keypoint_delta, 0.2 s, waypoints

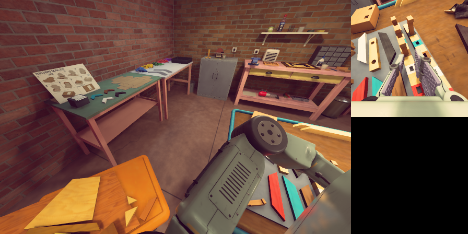R 626 496 213, 49 58 65, 71 17 -69, 25. Base. Head -29 36. Camera 578, 0 58 81, 100 0 0

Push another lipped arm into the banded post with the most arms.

R497484506498525481490527475 B500500500 E500500
